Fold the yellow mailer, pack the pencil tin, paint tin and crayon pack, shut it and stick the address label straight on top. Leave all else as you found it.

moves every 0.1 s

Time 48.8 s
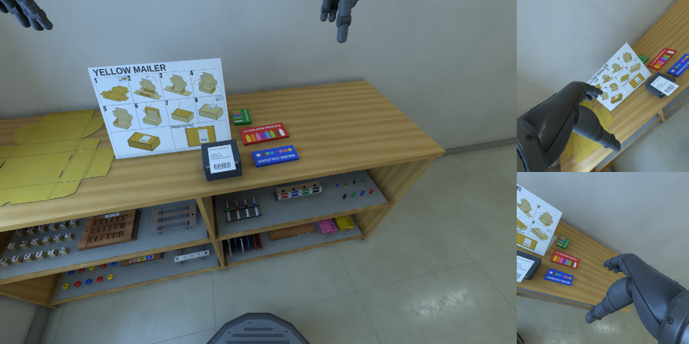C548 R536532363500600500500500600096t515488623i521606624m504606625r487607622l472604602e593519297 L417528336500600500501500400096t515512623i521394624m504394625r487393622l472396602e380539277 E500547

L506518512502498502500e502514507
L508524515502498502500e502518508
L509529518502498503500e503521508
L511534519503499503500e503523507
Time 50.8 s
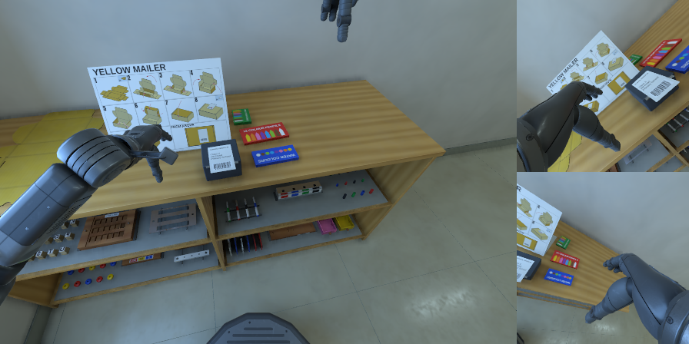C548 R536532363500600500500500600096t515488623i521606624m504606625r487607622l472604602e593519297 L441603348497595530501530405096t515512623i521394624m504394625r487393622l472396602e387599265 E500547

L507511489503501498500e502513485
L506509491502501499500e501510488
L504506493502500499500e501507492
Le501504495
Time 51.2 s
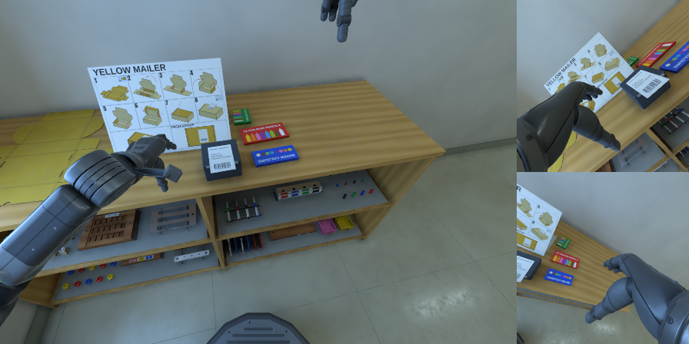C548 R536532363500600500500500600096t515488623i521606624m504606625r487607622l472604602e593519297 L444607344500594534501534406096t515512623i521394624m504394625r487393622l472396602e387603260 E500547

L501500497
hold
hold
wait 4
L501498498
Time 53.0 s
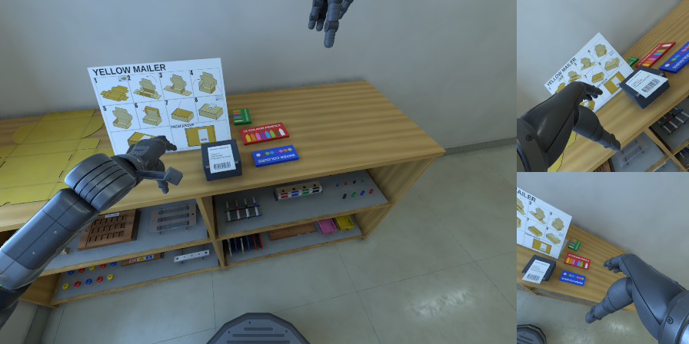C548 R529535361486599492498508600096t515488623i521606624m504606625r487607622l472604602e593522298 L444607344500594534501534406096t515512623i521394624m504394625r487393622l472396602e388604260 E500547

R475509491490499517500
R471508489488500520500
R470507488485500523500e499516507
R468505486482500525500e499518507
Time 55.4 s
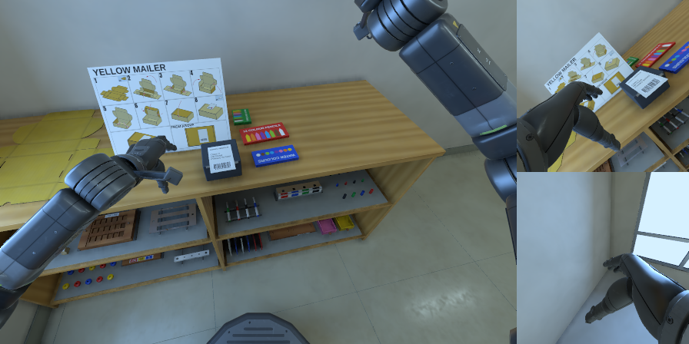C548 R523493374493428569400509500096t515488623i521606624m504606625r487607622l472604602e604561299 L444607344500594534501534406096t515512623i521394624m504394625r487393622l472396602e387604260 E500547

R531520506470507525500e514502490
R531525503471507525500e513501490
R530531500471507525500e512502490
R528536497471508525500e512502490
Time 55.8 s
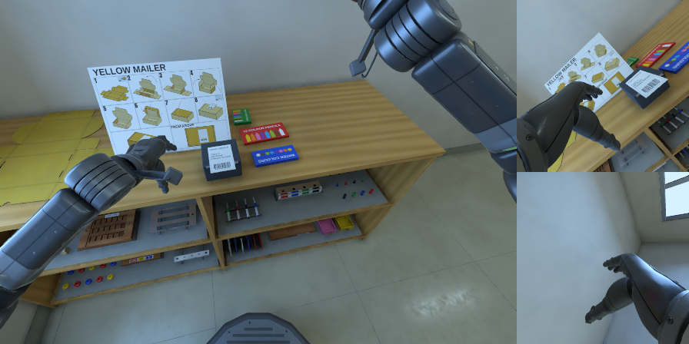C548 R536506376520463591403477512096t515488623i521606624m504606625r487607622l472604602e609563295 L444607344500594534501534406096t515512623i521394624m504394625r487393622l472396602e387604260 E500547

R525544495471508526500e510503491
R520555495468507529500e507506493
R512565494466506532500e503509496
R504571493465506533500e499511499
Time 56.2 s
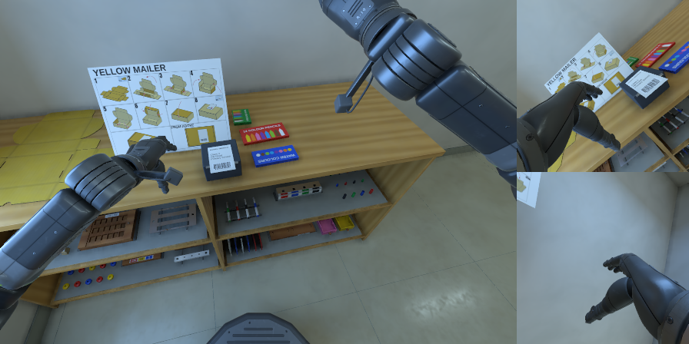C548 R543531374533517593421451537096t515488623i521606624m504606625r487607622l472604602e612565292 L444607344500594534501534406096t515512623i521394624m504394625r487393622l472396602e387604260 E500547

R498573491466506533500e497512500
R493569488468507531500e495512502
R491564485471508529500e494513502
R491559482473510526500e494513502
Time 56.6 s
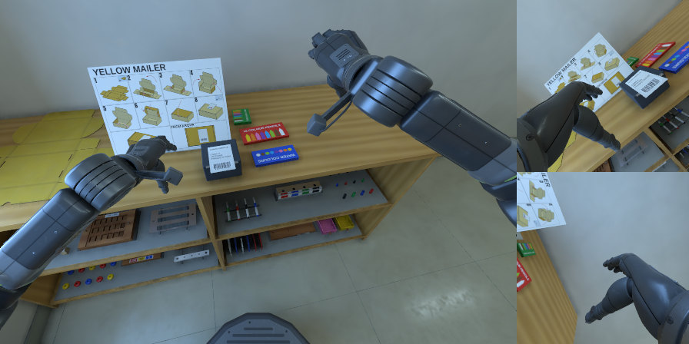C548 R541558369525561575445445563096t515488623i521606624m504606625r487607622l472604602e611570292 L444607344500594534501534406096t515512623i521394624m504394625r487393622l472396602e387604260 E500547

R492554480475511523500e493512502
R493548479477511520500e495511501
R494542479479511517500e495510501
R495537479481511514500e495509501
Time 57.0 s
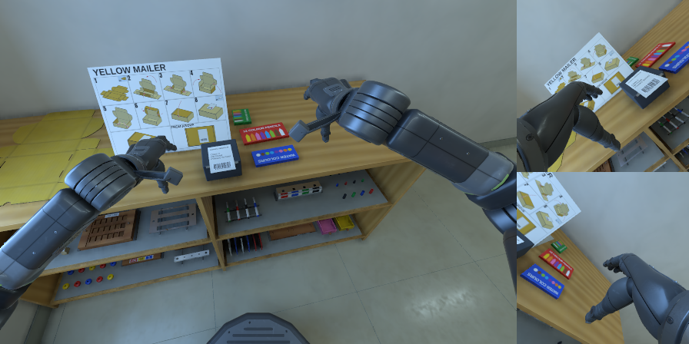C548 R537581359511589545474459588096t515488623i521606624m504606625r487607622l472604602e609575292 L444607344500594534501534406096t515512623i521394624m504394625r487393622l472396602e387604260 E500547

R496533479483511512500e496509500
R496528480485510510500e496508500
R497523482487509508500e497507500
R498519485490508506500e499506500
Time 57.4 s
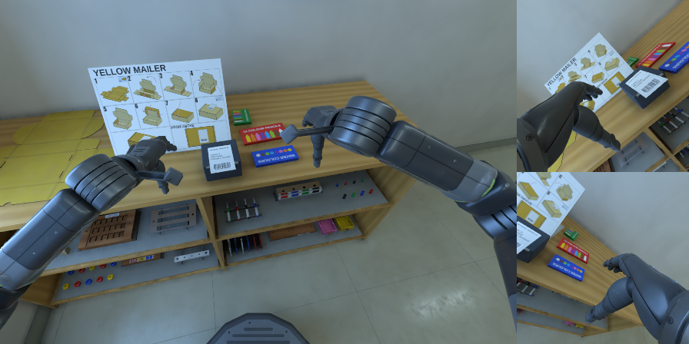C548 R535593351503597525492475596096t515488623i521606624m504606625r487607622l472604602e607579292 L444607344500594534501534406096t515512623i521394624m504394625r487393622l472396602e387604260 E500547

R499514488492507505500e499504500
R499511490494505504500
R500506493496503502500
R500504496
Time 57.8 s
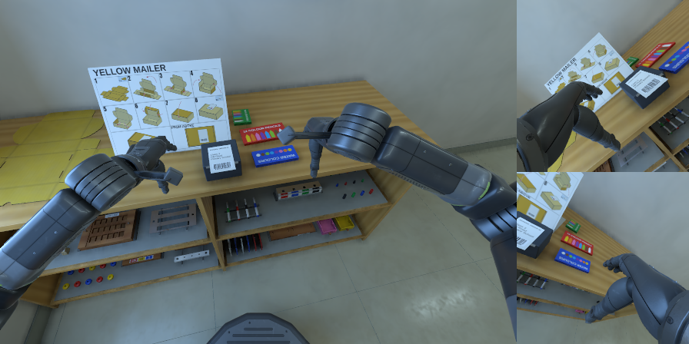C548 R535597348500598518499482598096t515488623i521606624m504606625r487607622l472604602e607580292 L444607344500594534501534406096t515512623i521394624m504394625r487393622l472396602e387604260 E500547

R500500498499501500500
hold
hold
R501499500
hold
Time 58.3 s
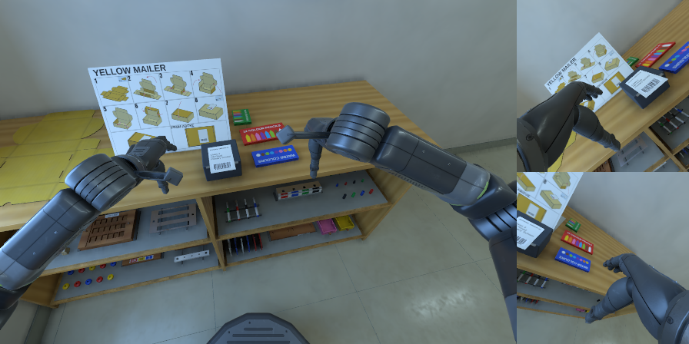C548 R535597347500598517500483598096t515488623i521606624m504606625r487607622l472604602e607580292 L444607344500594534501534406096t515512623i521394624m504394625r487393622l472396602e388604260 E500547

Le508510499
Le519523498
Le529531496
Le534533496
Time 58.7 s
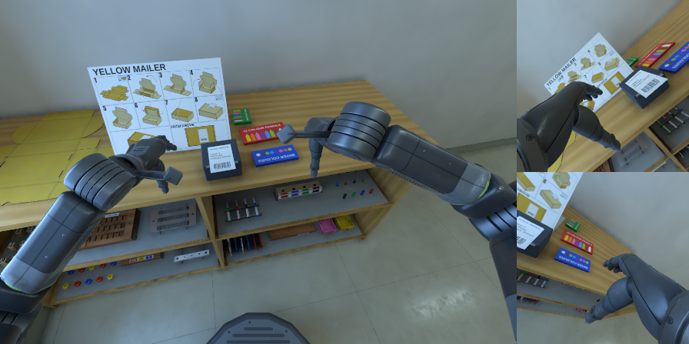C548 R535597347500598517500483598096t515488623i521606624m504606625r487607622l472604602e607580292 L444607344500594534501534406096t515512623i521394624m504394625r487393622l472396602e394611259 E500547

Le538531496
Le540529497
Le543526498
Le545523499
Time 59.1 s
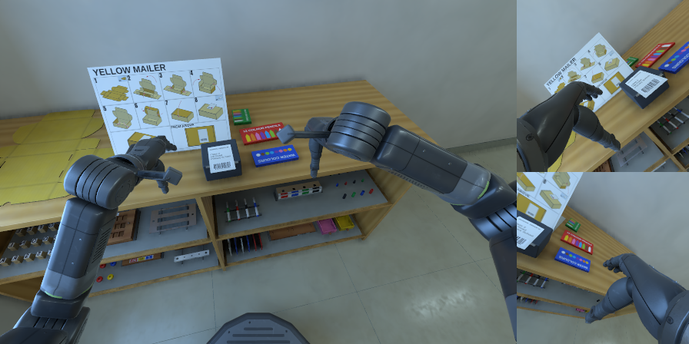C548 R535597347500598517500483598096t515488623i521606624m504606625r487607622l472604602e607580292 L444607344500594534501534406096t515512623i521394624m504394625r487393622l472396602e409623257 E500547

Le547520500
Le548517501
Le542512501
hold
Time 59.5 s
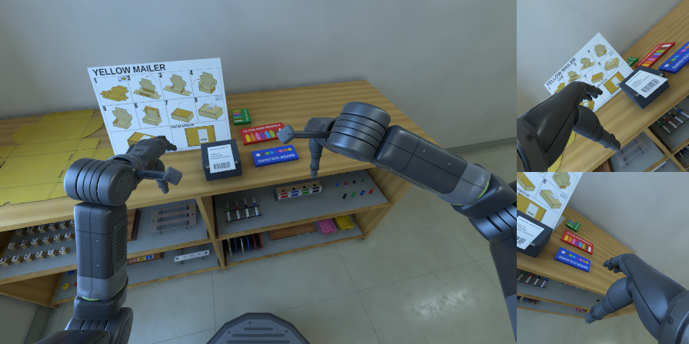C548 R535597347500598517500483598096t515488623i521606624m504606625r487607622l472604602e606580292 L444607344500594534501534406096t515512623i521394624m504394625r487393622l472396602e427630257 E500547

hold
hold
hold
B500502500
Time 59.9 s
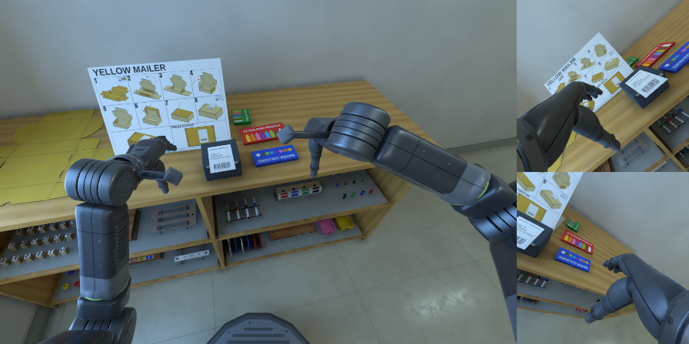C548 R535597347500598517500483598096t515488623i521606624m504606625r487607622l472604602e606580292 L444607344500594534501534406096t515512623i521394624m504394625r487393622l472396602e429630257 E500547

B501506501
B503513503
B505521505
B507529506
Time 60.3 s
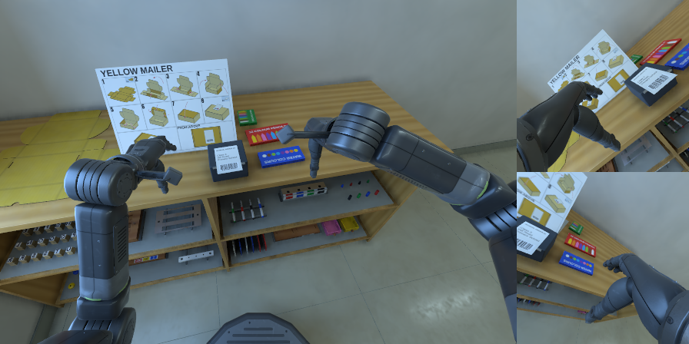C548 R534597347500598517500483598096t515488623i521606624m504606625r487607622l472604602e605580293 L443607344499594534501534406096t515512623i521394624m504394625r487393622l472396602e427630258 E500547

B508535507
B509541509
B510547510
B512552511
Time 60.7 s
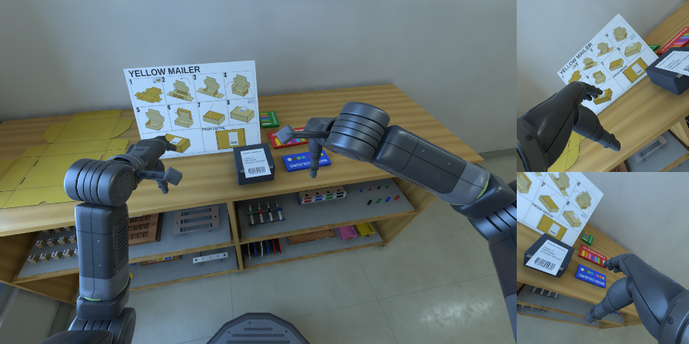C548 R534597347500598517500483598096t515488623i521606624m504606625r487607622l472604602e608580292 L443607344499594534501534406096t515512623i521394624m504394625r487393622l472396602e431630257 E500547

B513556512
B513559513
B513563514
B514567514
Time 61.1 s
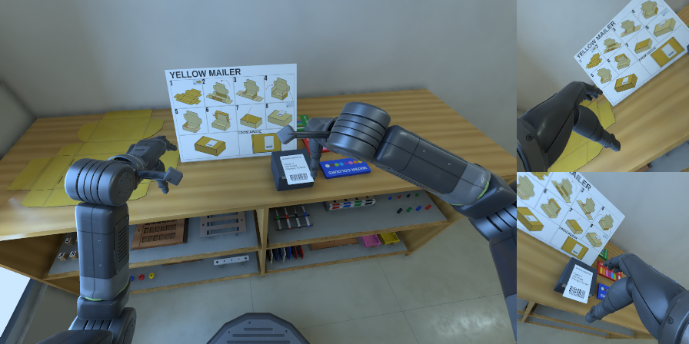C548 R535597347500598517500483598096t515488623i521606624m504606625r487607622l472604602e610580291 L443607344500594534501534406096t515512623i521394624m504394625r487393622l472396602e432630257 E500547

B515568515
B515570515
B515570515
B515568514
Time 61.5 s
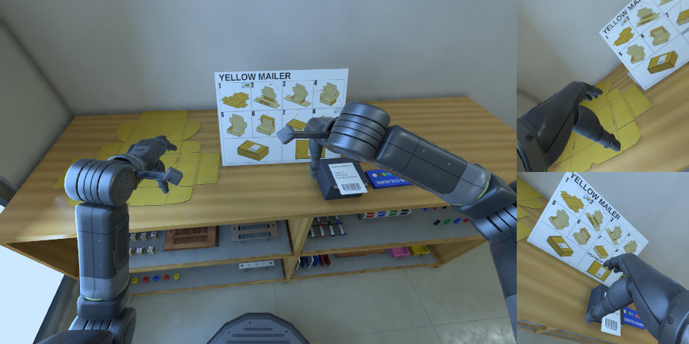C548 R535597347500598517500483598096t515488623i521606624m504606625r487607622l472604602e611580291 L444607344500594534501534406096t515512623i521394624m504394625r487393622l472396602e433630257 E500547

B515568515
B515565514
B514562513
B513559513
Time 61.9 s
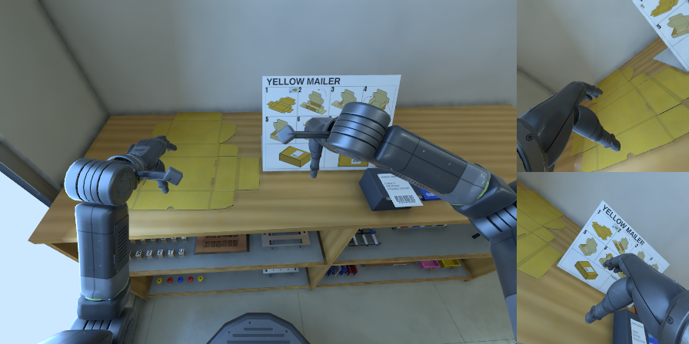C548 R535597347500598517500483598096t515488623i521606624m504606625r487607622l472604602e610580291 L444607344500594534501534406096t515512623i521394624m504394625r487393622l472396602e433630257 E500547

B512555512
B511550511
B510545510
B508539508
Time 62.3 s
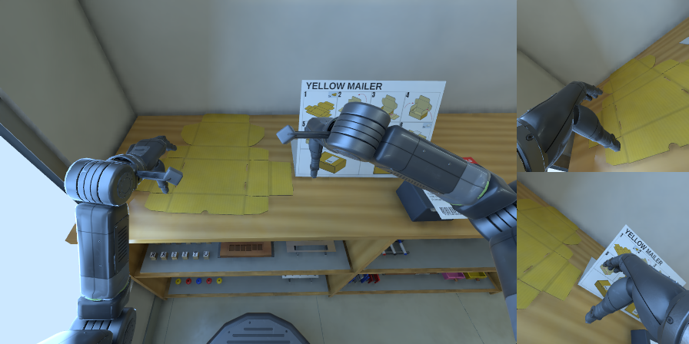C548 R535597347500598517500483598096t515488623i521606624m504606625r487607622l472604602e610580291 L444607344500594534501534406096t515512623i521394624m504394625r487393622l472396602e432630257 E500547

B507532506
B506525505
B504519504
B502511503
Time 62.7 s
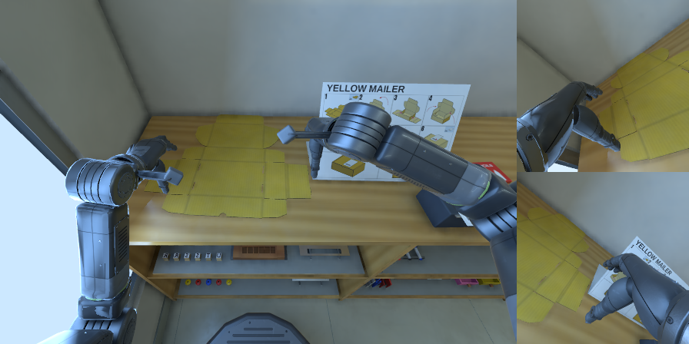C548 R535597347500598517500483598096t515488623i521606624m504606625r487607622l472604602e607580292 L444607344500594534501534406096t515512623i521394624m504394625r487393622l472396602e430630257 E500547

B501504501
L502498499
hold
hold
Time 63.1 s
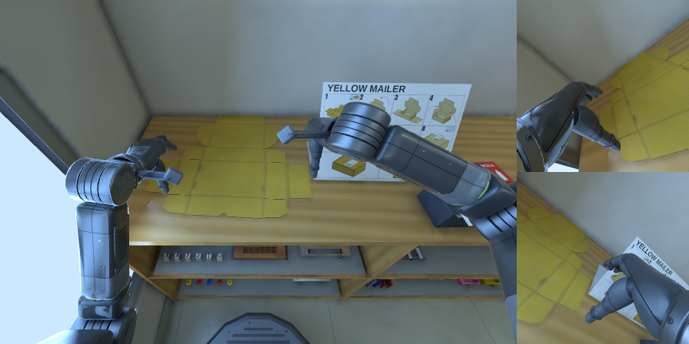C548 R535597347500598517500483598096t515488623i521606624m504606625r487607622l472604602e606580292 L444607344500594534501534406096t515512623i521394624m504394625r487393622l472396602e429630258 E500547

hold
hold
Lm500501500
Li498500500m500515500r500508501l500501501
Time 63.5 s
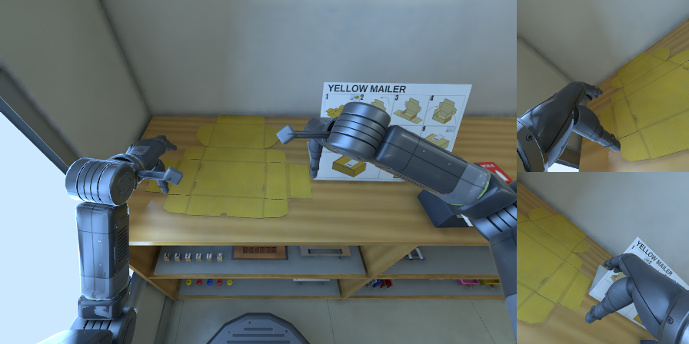C548 R535597347500598517500483598096t515488623i521606624m504606625r487607622l472604602e607580292 L444607344500594534501534406096t515512623i521394624m504394625r487393622l472396602e429630258 E500547

Li496500500m500547485r500538496l502520507
Li495500500m501555465r502563471l505552498
Lm502540454r502552450l507562471
Li498500500m502516465r502525452l505540452
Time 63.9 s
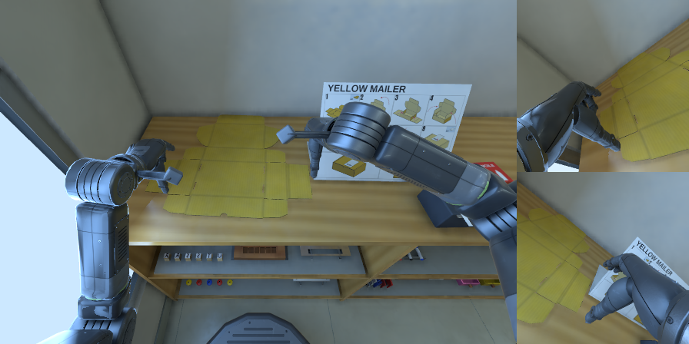C548 R535597347500598517500483598096t515488623i521606624m504606625r487607622l472604602e606580292 L444607344500594534501534406072t515512623i516396624m505454584r489459582l478458588e429630258 E500547

Lr501504474l502512464
Ll500499483
hold
Rm500499500 Lr500500499
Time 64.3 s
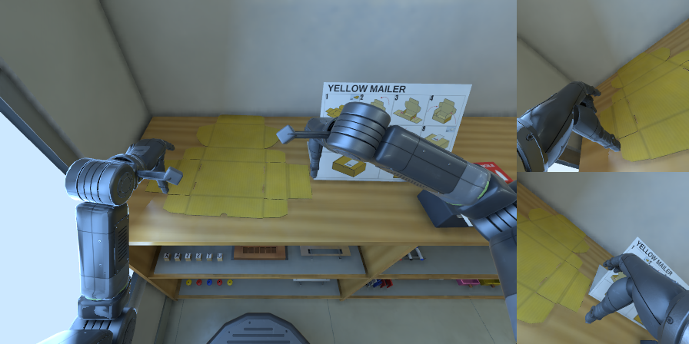C548 R535597347500598517500483598096t515488623i521606624m504606625r487607622l472604602e606580292 L444607344500594534501534406072t515512623i515394624m506456575r490460567l478461561e429630258 E500547

Ri498500500m500485500r500492501l500498501
Ri496500500m500453485r500462496l502480507
Ri495500500m501445465r502437471l505449498
Rm502460454r502448450l507439471
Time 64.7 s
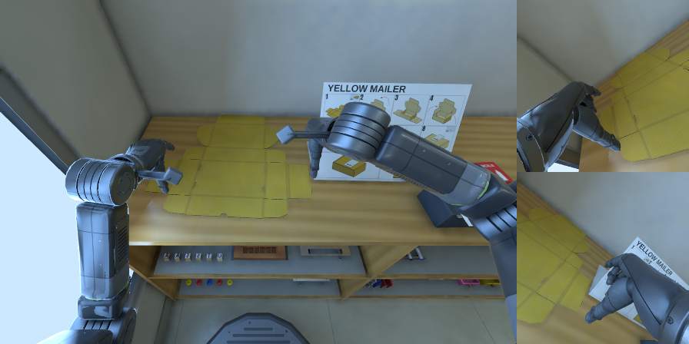C548 R535597347500598517500483598076t515488623i517605624m505552600r488552605l475564606e606580292 L444607344500594534501534406072t515512623i515394624m506456575r490460566l478461560e429630258 E500547

Ri498500500m502484465r502475452l505460452
Rr501496474l502487464
Rl500500483
hold
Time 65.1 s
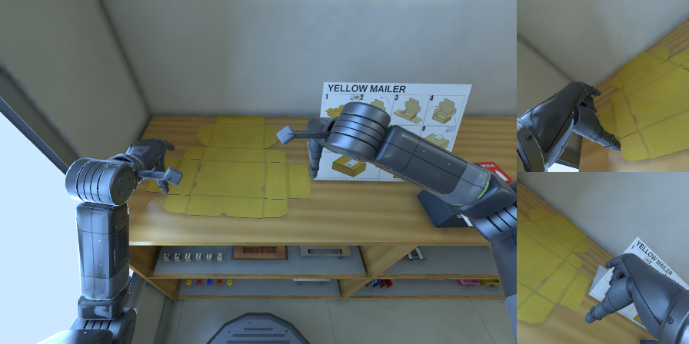C548 R535597347500598517500483598072t515488623i515606624m506544575r490540567l478538562e606580292 L444607344500594534501534406072t515512623i515394624m506456575r490460566l478461560e429630258 E500547

R498503506498500499500t500505501i500495501r500500499l500501497 L493501509498503500500t500495501i500505501
R494509517495501497500t500511502i500489502 L479505526493507501500t500489502i500510502
R491515526493502496500t500512501i500488501 L467508539490510502500t500488501i500512501
R489517531492502496500t500506500i500494500 L462510545489511502500t500494500i500506500
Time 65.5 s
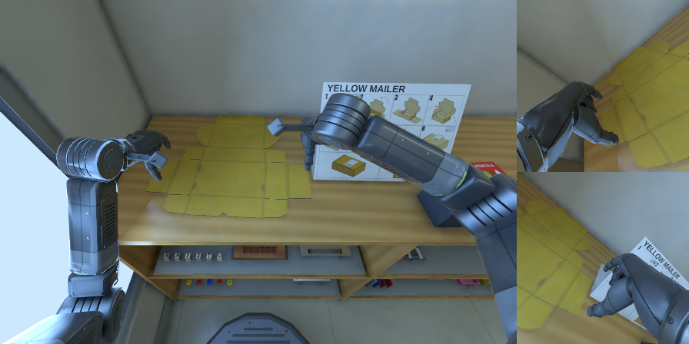C548 R533602354504599510501490599054t515499625i515593626m506544575r490540566l478539560e602581296 L435610354501597525491525403055t515501625i515406626m506456575r490460566l478461560e423625265 E500547

R490517531491502496500t500503500i500496500 L463510545489512502500t500497500i500504500
R491516529491502496500t499500500i500499500 L463509544489512501500t499500500l500500499
R491516528492502496500t500509501i500490501m500499499r500501499l501500499 L465508543489512501500t500491501i500510501m500500499r500499499l500500498
R491517528493502495500t500501500i500499500m500499500l501500500 L465509543490512502500t500499500i500502500m500501500l501500500
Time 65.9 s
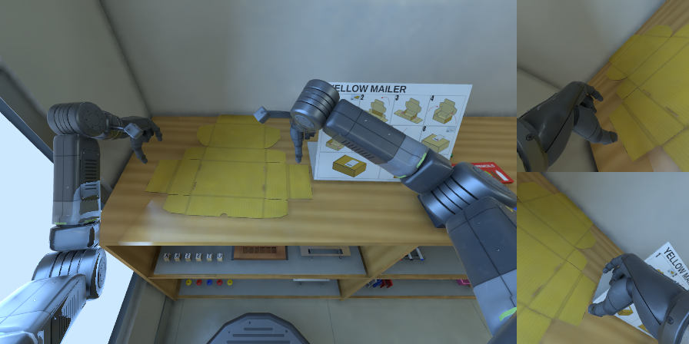C548 R529609366510599497503503600046t515504625i515587626m506544574r490540566l479539559e591580302 L421614372502600508474508404047t515496625i515413626m506456574r490460566l478461559e415613279 E500547

R494522526494502496500t500504500i500495500 L470515537491510502500t500495500i500505500l501500500
R498531520495502497500t501514500i501486499m500500497r500500498l500500498 L478524526494507502500t501484499i501516499m500500497r500500498l500499498
R504541514t500501500i500499500m500501500r500500501l500500501e491511499 L488533515497504501500t500499500i500501500m500499500r500501500l500499500
R508549510t500496499i499508499r500500501l500500501e498516495 L496541505t500505499i499492499m500500501l500500501
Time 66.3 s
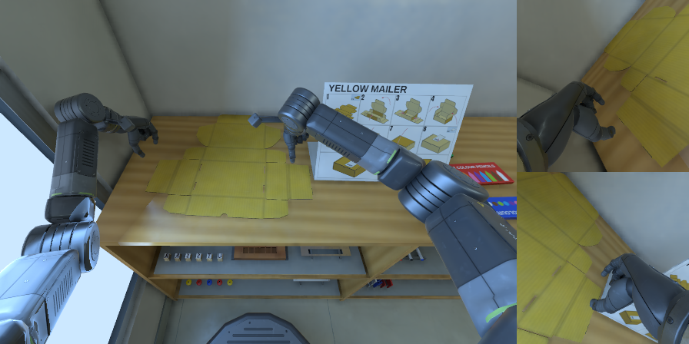C548 R529623373514599490505509599038t515510625i516582626m506544573r490540566l479539559e583582304 L413625381501600500466500406037t515490625i516419626m506456573r490460565l479460559e413602288 E500547

R509541506i499511500m500500502 L501535500
R506523502 L501520498r500500501
Lt500502500i500498500
L501500499
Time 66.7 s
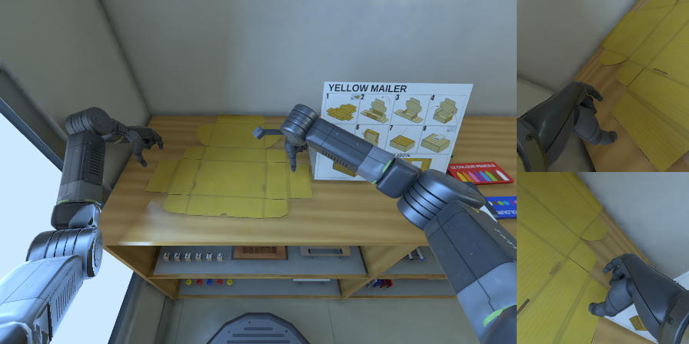C548 R530631375514599491505508599048t515504624i515590626m506544575r490540566l479539560e583586303 L413632381501600500466500406049t515497624i515410625m506457575r490460566l479461560e413605286 E500547

hold
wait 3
R501498498 L501498499
hold
hold
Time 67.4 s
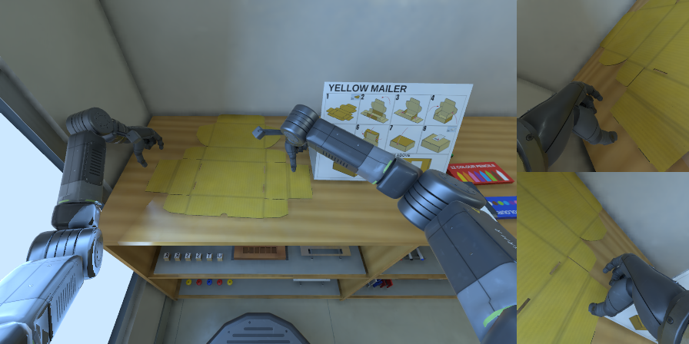C548 R531631375514599491506508600048t515504624i515590626m506544575r490540566l479539560e583586303 L413632381501600500466500406049t515497624i515409625m506457575r490460566l479461560e414605286 E500547

hold
R500509499 L501509499
R500519499 L500519498
R500521498 L500521498
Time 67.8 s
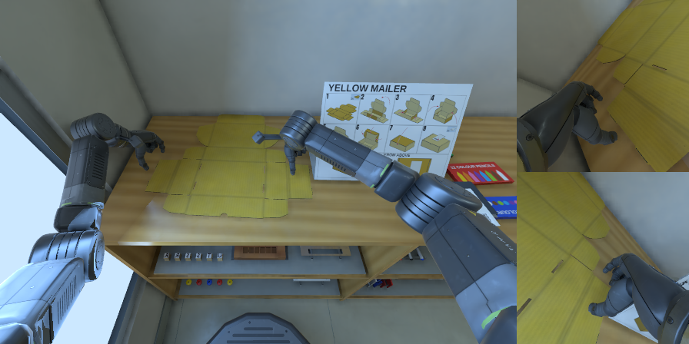C548 R530636375514599491505509599048t515504624i515590626m506544575r490540566l479539560e583587302 L413638381501600500466500406049t515497624i515409625m506457575r490460566l479461560e414606285 E500547

R500515499 L500514499
R501511499 L501511499
R501510499 L501510499
R501506499
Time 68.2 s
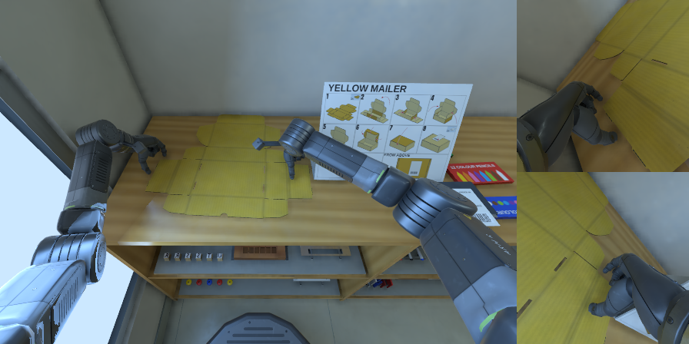C548 R530640375514599491505508600048t515504624i515590626m506544575r490540566l479539560e582590301 L413641381501600500466501406050t515498624i515409625m506457575r490460566l479461560e414607285 E500547

hold
Lt500499500
hold
L500504498
R500501498 L501503497
R499499495i501501499 L504501494t500498501
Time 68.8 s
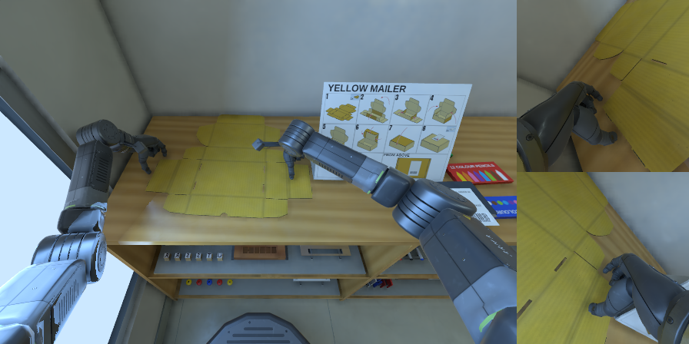C548 R530640375514599492505507600048t515504624i514590626m506544575r490540566l479539560e582590302 L413641382501600500466500406049t515497624i515409625m506457575r490460566l479461560e415607285 E500547

R498498491 L505500489
R498498485i501500500 L505500484t502499501
R498498480 L503500478500500500500t503500500
R499498474 L501501473t503501500
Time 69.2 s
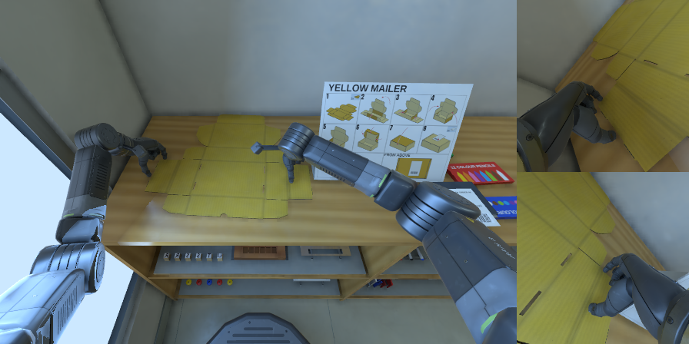C548 R529640370514599491506508600049t515504624i515592625m506544575r490540566l479539560e584591300 L414641376500600500466500406047t514495625i515409625m506457575r490460566l479461560e414611280 E500547

R498499470 L500501468t503502500e497517474
R499500467i500498500 L499501466
R499500465e513503491 L499501464
R499500464 L498501463t501502500i501502501
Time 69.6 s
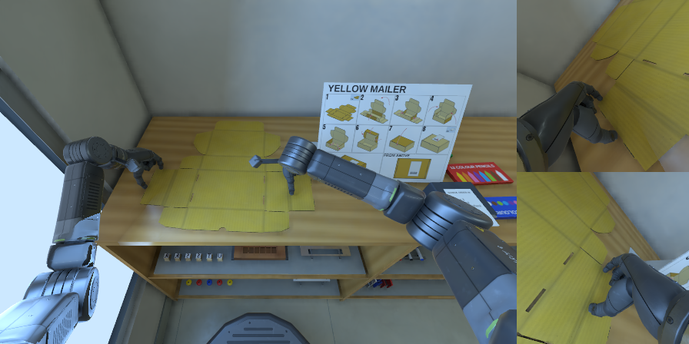C548 R529641358514599492506508600049t515504624i515591625m506544575r490540566l479539560e589594296 L414642364500600500466500406048t516495625i515409625m506457575r490460566l479461560e412618270 E500547

R501499466499499500500 L500501463t500502499i500502500
R504499468i500498501 L504501465t500502499i500502500
R510500472499499500500 L510501467499499500500
R515500475 L515500468
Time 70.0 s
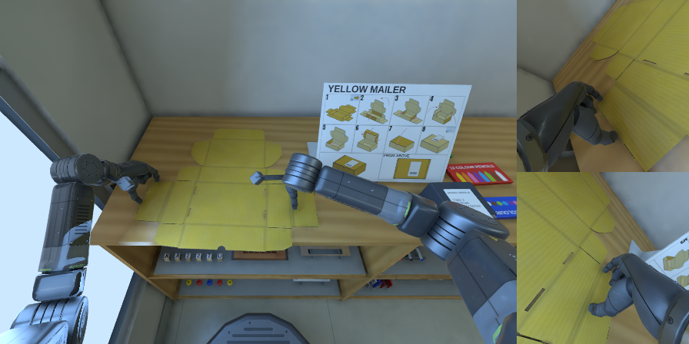C548 R530641345514599492504508600048t515504624i515591626m506544575r490540566l479539560e595596292 L415642351500600500466500406049t516497624i515410625m506457575r490460566l479461560e410623258 E500547

R519500477499499500500 L519500469500498500500t499501500
R521500478499498500500 L521500470500498500500
R521500479499498500500 L522500471499498500500t499500501i501502501
R521500479499498500500 L521500471499498500500
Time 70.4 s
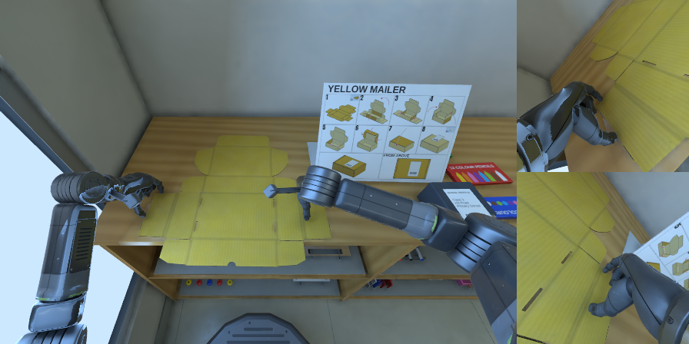C548 R537641338514599492502508600048t515504624i515590626m506544575r490540566l479539560e604596286 L422642341500600501468501405050t514498624i515410625m506457575r490460566l479461560e412627248 E500547

R519500481500498500500i499499500e522493485 L520500473t501499500e510510478
R517500483 L518500475t501499500
R513500488499499500500 L513500482499499499500t501493500i500507500m500500498r500499499l500500499
R507500494 L507500491m500500497r500500498l500500498
